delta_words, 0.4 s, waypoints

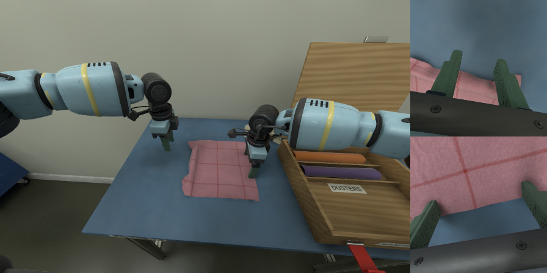R 173 438 330, 1 100 0, 9 0 100, 100. L -134 360 363, 0 100 -1, 5 1 100, 40. Base. Head 5 42. Camera 451, 0 67 74, 100 0 0

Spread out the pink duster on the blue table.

R right 12 down 6 near 1 tipaway 0 L right 0 tipaway 0 B500500500 E500500
